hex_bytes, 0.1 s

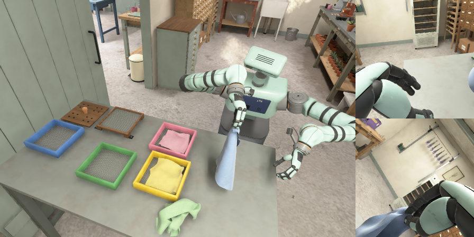R 228 480 559, -15 89 -44, 0 -44 -90, 0, tips 13 36 102, 18 46 105, 4 46 103. L 450 696 536, -64 77 4, 7 0 100, 37, tips 13 -15 105, 18 -63 105, 3 -64 105. Base. Camera 858, 3 63 77, 100 -4 0

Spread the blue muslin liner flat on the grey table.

8477C17C68007FF7E9FFF8008008008008008008008008008008008008008008008D4800800800800800800800800800800800800
